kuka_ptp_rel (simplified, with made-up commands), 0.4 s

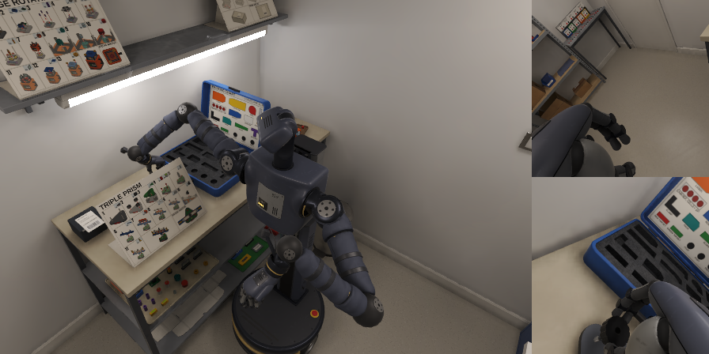R joints 20 111 -63 85 -86 84 -33, 160 -720 82, 0 0 -100, -97 -23 0, 32, tips 15 24 124, 24 70 125, 6 71 125, -10 43 56, -22 42 51. L joints 58 54 -31 134 69 -100 41, 437 202 247, 0 0 -100, -94 34 0, 21, tips 15 -29 125, 24 -65 125, 7 -65 125, -10 -41 66, -21 -39 60. Torso joints 703. Base. Camera 853 568 1192, -60 -48 -64, -64 77 2

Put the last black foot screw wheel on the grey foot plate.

R: PTP_REL {A1 -0.26, A2 -0.84, A3 0.13, A4 -0.67, A5 -0.29, A6 -0.15, A7 0.10}
R: GRIP(16.9)
R: SET_thumb({thumb_x -0.9, thumb_y -2.4, thumb_z 0.2})
R: SET_index({index_x 0.0, index_y 1.0, index_z 1.0})
R: SET_middle({middle_x 0.1, middle_y 1.5, middle_z 1.0})
L: PTP_REL {A1 0.07, A2 -0.08, A3 -0.06, A4 0.00, A5 -0.03, A6 -0.07, A7 0.05}
L: GRIP(21.5)
